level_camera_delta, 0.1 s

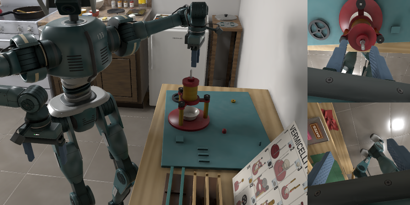R -333 594 689, -1 100 -1, -99 -1 13, 96. L 166 466 1131, 0 100 0, -33 0 -94, 40. Base. Camera 1608, -1 50 86, 100 1 0

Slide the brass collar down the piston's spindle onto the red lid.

R500500500 L535518523500494500500 B500500500
